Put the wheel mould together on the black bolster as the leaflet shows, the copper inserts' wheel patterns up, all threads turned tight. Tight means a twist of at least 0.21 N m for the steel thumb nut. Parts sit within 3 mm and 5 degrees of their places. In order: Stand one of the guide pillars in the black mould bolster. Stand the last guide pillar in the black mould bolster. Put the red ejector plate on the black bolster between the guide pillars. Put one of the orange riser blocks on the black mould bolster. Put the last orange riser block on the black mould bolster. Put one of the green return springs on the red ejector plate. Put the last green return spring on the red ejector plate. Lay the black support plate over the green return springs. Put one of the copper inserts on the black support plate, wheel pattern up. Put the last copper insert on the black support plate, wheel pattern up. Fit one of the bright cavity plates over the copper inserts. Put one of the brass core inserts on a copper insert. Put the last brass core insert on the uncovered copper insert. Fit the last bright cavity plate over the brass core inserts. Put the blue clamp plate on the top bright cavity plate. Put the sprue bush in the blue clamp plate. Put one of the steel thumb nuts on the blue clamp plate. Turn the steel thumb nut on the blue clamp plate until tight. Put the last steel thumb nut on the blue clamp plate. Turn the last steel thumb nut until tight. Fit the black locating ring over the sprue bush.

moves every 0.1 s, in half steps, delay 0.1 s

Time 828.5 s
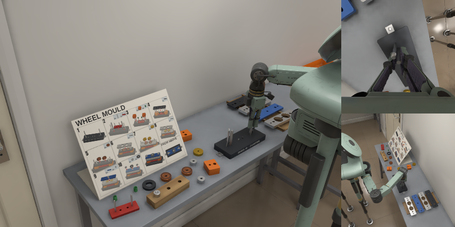C530 R590693562500600500524500403009e674631527

R499506502
hold
hold
R500500500500500500500
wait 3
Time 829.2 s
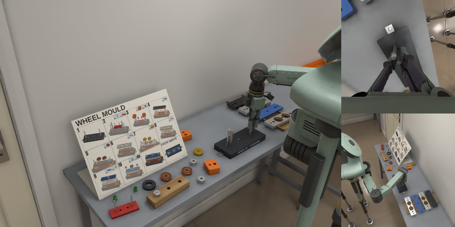C530 R590694562500600500524500403009e673631527

R500500500500500500511
hold
hold
hold
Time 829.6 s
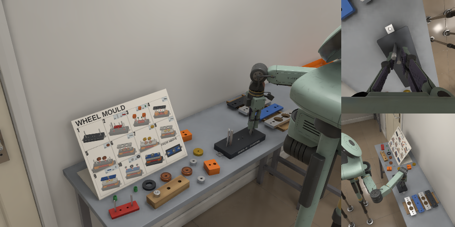C530 R590694562500600500524500403020e673631527

hold
hold
hold
hold
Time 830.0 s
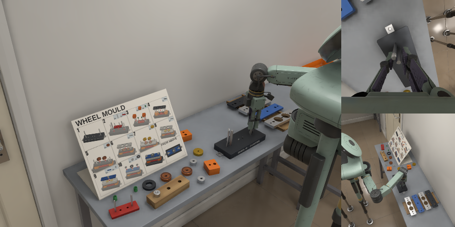C530 R590694562500600500524500403020e673631527

hold
R500480500
R498456499500498500500
R490428493500492500500
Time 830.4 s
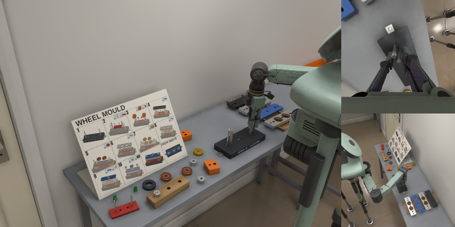C530 R590691563500600500524500403020e673630527

R477416482500482500500
R453436458500468500500
R426466438500456500505
R412490426500448500500e445496548
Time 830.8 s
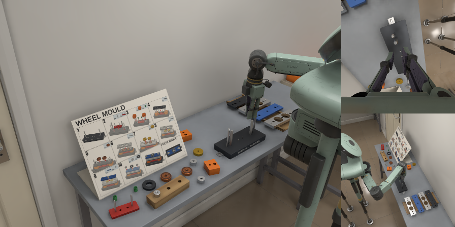C530 R581677555500600500544500410021e667623529

R409498422500444500508e436502553
R409504422497440501500
R409506422497436501505
R410506425499436502500
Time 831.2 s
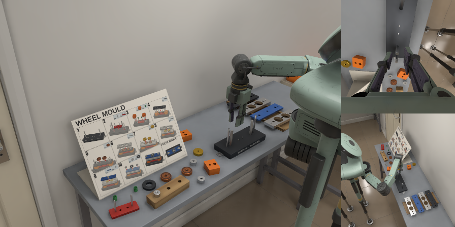C530 R562677539501600500577500437032e652622540

R413506424499434502505
R413506424500432500500e392508545
R409506422500428500506
R410508425499428502500
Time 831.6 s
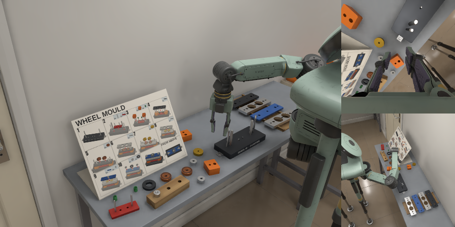C530 R543678523501600501598499481040e629623550

R410508425497426501507
R412506426497426501500
R411506423499424502506e370520503
R411506423499426502500
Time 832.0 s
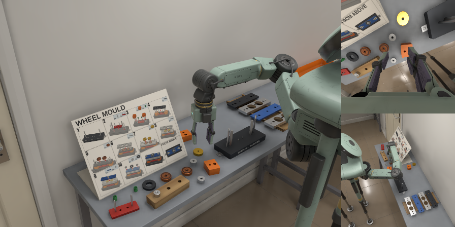C530 R525680507501600500594499535051e602625552

R410506425499426502500
R410506425499426502500
R410506425501426503500
R409506422499428502500
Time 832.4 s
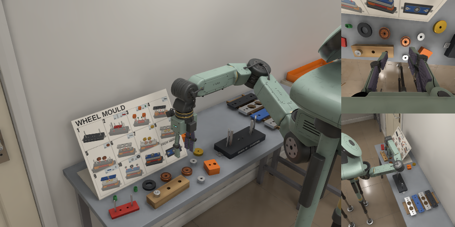C530 R506681491501600500563499578052e576628547

R410506425499430502500
R411506423499430502500
R410508425501434503500
R408508424499436502500
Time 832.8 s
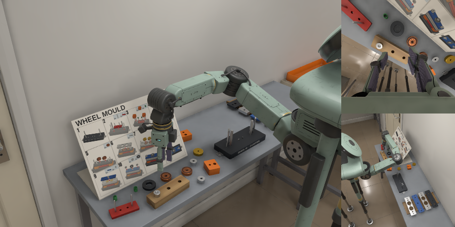C530 R490682477501600500524500597052e559631538

R408508426499438502500e415526425
R411510427498442504500
R415514429498448504500
R423520437501456503500
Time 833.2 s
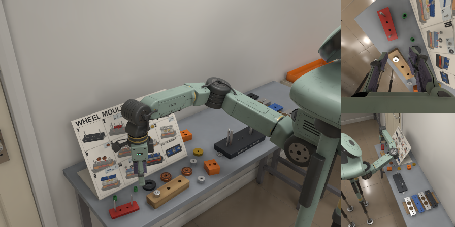C530 R469684460501600500476500597052e537636518

R435528448501464503500
R457532469501474503500
R474534485499482502500
R488522497
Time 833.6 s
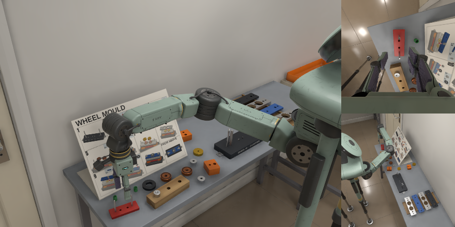C530 R460691451501600501455500590052e530640506

hold
hold
R500498500499500502500
R500502500
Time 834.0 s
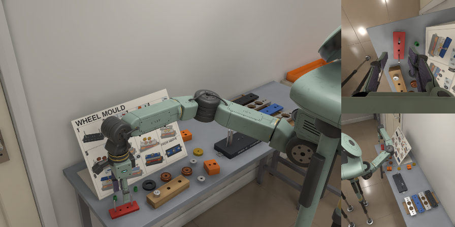C530 R459692451500600500455500589052e530640506

R498514504
R497532507
R497550507
R498562504
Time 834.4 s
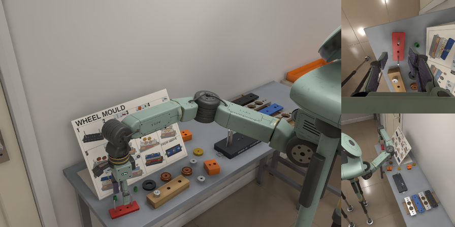C530 R459698452500600500455500589052e530643508

R500558500
R500548500
R500534500
R502526501
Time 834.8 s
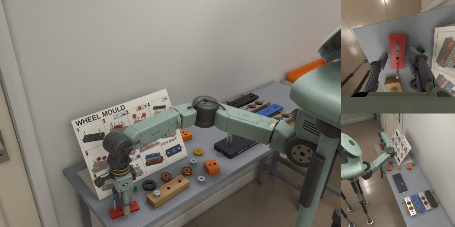C530 R459707452500600500455500589052e530647508

R500514500
hold
hold
R500500500500500500478
hold
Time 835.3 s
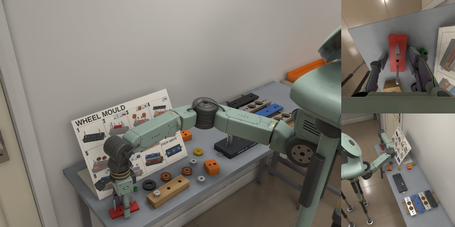C530 R459710452500600500455500589052e530649508

hold
hold
hold
hold
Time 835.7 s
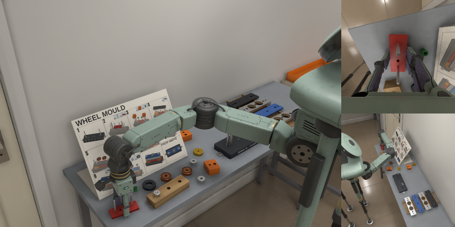C530 R459710452500600500455500589040e530649508

hold
hold
hold
hold
R500478500
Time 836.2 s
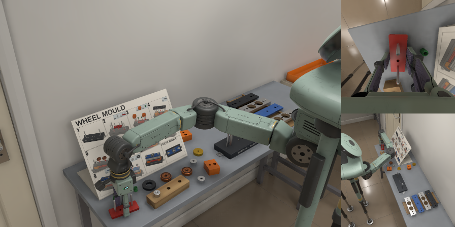C530 R459710452500600500455500589039e530649508

R503452503500504500500
R523430518499516502500
R547428537500532500500
R568438560500544500500
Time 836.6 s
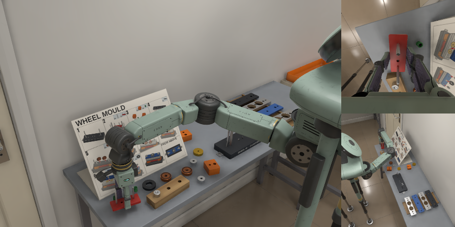C530 R463698456499600500465500594039e533643514

R581456569501550498500
R588472574499554497500
R590476575499558497500e577486581
R592478576499562497500
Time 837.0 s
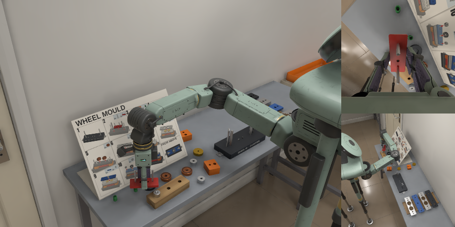C530 R481691471499600500503500600039e548638531

R590478575501564498500
R592478576501568498500
R593478577499570497500
R593480579499572497500
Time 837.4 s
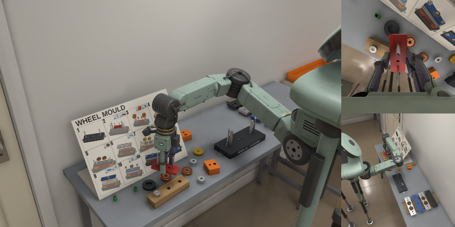C530 R499687486499600500548500587039e569633545

R589480577501572498500
R590480575501572498500e615482536
R590478575499572497500
R590480575498572499500
